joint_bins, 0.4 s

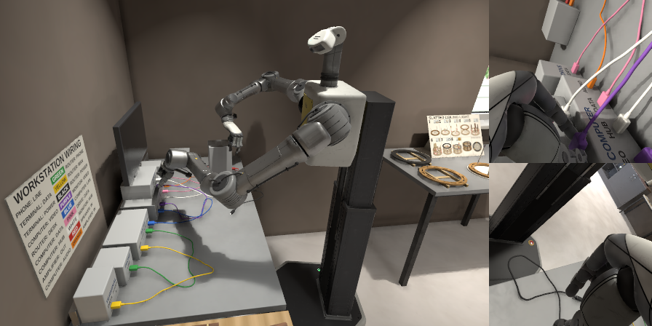R joints 54 82 -63 124 123 -67 -98, 439 -284 218, 14 15 -98, -73 68 0, 17, tips 15 27 134, 16 74 135, 7 47 80, -11 44 71. L joints 51 15 -56 74 34 -44 -26, 769 -58 122, 55 9 -83, -19 98 -1, 6, tips 16 -35 134, 17 -65 136, 7 -49 67, -11 -47 60. Torso joints 788. Base. Camera 299 1075 776, 5 -91 -42, -100 -7 1

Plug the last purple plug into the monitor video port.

128 128 128 128 128 128 128 42 128 128 128 128 128 128 128 128 128 128 128 128 130 128 128 123 132 131 125 0 128 128 128 128 128 128 128 128 128 128 128 128 128 128 128 128
